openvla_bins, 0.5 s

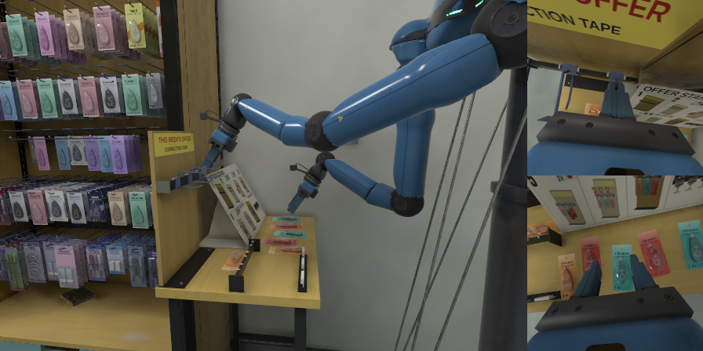R 113 126 1147, -55 81 20, 15 -15 98, 52. L -184 -35 943, -53 82 21, 15 -15 98, 3. Base. Camera 410, -2 -99 -14

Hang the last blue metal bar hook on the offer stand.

128 128 128 128 128 128 141 128 128 128 128 128 128 108 128 128 128
